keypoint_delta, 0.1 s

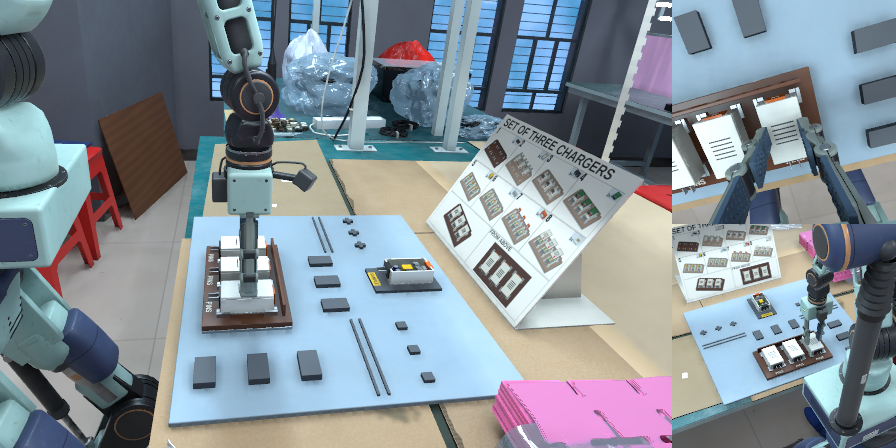R -104 413 695, 0 100 0, 19 0 -98, 36. Base. Camera 489, 3 41 91, 100 -8 0

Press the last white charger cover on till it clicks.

R500495500492501539508501461 B500500500
